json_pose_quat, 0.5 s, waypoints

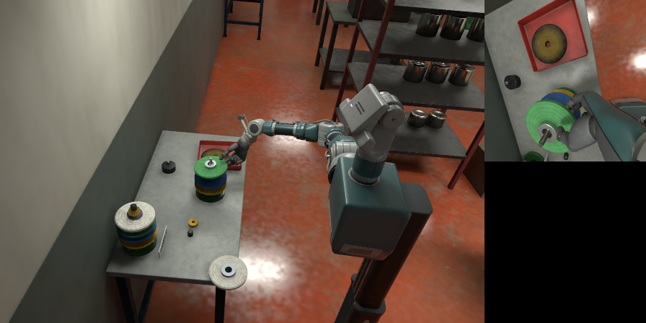R 503 -540 185, 75 53 -39, -17 -42 -89, 34, tips 17 34 122, 21 86 126, 3 80 126, -10 40 66, -22 39 60. Base. Camera 314 764 1246, 6 -78 -63, -99 -13 6
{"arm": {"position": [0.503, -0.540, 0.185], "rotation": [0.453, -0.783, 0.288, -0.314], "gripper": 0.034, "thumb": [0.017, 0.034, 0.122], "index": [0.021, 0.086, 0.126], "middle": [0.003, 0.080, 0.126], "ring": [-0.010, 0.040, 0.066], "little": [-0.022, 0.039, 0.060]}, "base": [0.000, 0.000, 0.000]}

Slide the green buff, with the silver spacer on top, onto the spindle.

{"arm": {"position": [0.504, -0.539, 0.185], "rotation": [0.457, -0.779, 0.290, -0.316], "gripper": 0.016, "index": [0.021, 0.074, 0.126], "middle": [0.004, 0.078, 0.124], "little": [-0.021, 0.039, 0.060]}, "base": [0.000, 0.000, 0.001]}
